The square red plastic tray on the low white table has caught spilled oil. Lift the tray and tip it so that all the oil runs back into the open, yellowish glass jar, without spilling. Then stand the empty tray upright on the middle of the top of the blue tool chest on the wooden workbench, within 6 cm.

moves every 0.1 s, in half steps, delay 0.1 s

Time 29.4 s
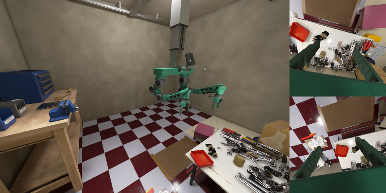C519 R610640493500600499586500551104e555613561 L706631504500600500586500551104e670597587

hold
B501500503
B502500510
B504501519
B506502530
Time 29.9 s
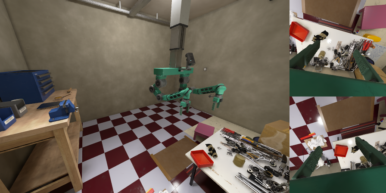C519 R612640493500600500585500553104e555613560 L708631506500600500585500553104e670597587

B508502540
B510503550
B512503558
B514504565
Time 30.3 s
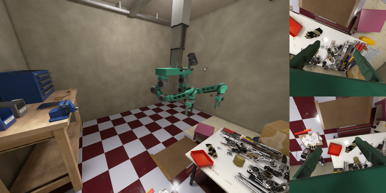C519 R627640492500600500578500562104e562613553 L720632516500600500578500562104e673597593

B515504571
B516504576
B517505581
B517505584
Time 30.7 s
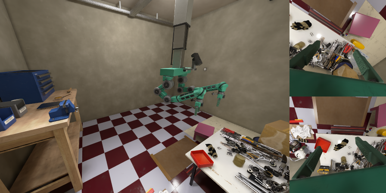C519 R652640495500600500564500577104e575613542 L739631538500600500564500577104e677597602

B517505585
B517505586
B518505585
B517505582
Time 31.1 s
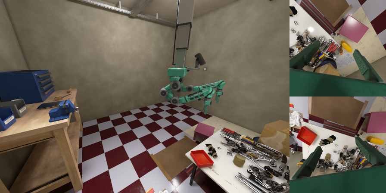C519 R680640505500600500543500590104e594613532 L754631567500600500543500590104e678597615

B516505579
B515504573
B514504568
B513503561
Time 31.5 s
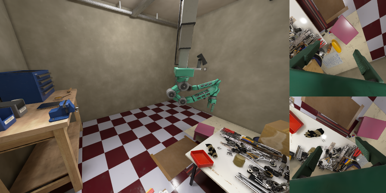C519 R703640520500600500522500598104e614613527 L761631597500600500522500598104e677597627

B511503554
B509502544
B507502536
B505501525
